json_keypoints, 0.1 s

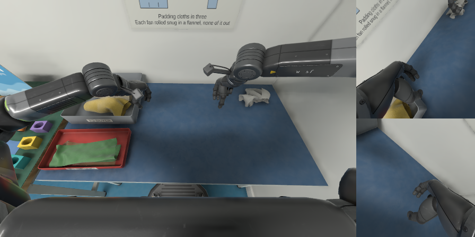R 439 -173 963, -25 0 -97, 97 0 -25, 48, tips 15 16 124, 23 78 126, 7 78 126, -10 40 66, -22 39 59. L 440 152 953, 0 0 -100, -90 43 0, 31, tips 15 -24 124, 24 -70 125, 6 -70 125, -10 -40 66, -21 -39 59. Base. Head 0 55. Camera 80 0 1378, 54 0 -84, 0 -100 0
{"right": {"points": [469.7, -173.6, 1078.9, 406.4, -173.1, 971.5, 471.8, -173.1, 954.2], "thumb": [14.7, 15.7, 124.4], "index": [23.5, 78.4, 125.7], "middle": [6.7, 78.1, 125.7], "ring": [-10.1, 40.1, 66.2], "little": [-21.7, 38.9, 59.4]}, "left": {"points": [440.1, 152.5, 1072.5, 416.5, 163.1, 952.6, 462.6, 141.1, 952.5], "thumb": [15.3, -23.8, 124.0], "index": [23.6, -69.9, 124.9], "middle": [6.0, -69.9, 124.9], "ring": [-10.0, -40.0, 66.3], "little": [-21.1, -39.2, 59.4]}, "base": [0.0, 0.0, 0.000], "head": [0.001, 0.960]}

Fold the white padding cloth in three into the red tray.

{"right": {"points": [468.0, -173.5, 1079.5, 404.7, -173.0, 972.1, 470.1, -173.0, 954.8], "thumb": [14.8, 15.5, 124.4], "index": [23.4, 78.4, 125.7], "middle": [6.7, 78.2, 125.7], "ring": [-10.1, 40.3, 65.7], "little": [-21.5, 38.9, 59.5]}, "left": {"points": [438.4, 152.4, 1073.2, 414.9, 163.0, 953.3, 461.1, 140.9, 953.2], "thumb": [15.3, -23.2, 124.1], "index": [23.7, -70.1, 124.9], "middle": [6.3, -70.5, 125.0], "ring": [-10.2, -40.2, 65.6], "little": [-20.8, -39.2, 59.6]}, "base": [4.6, 0.0, 0.000], "head": [0.001, 0.957]}
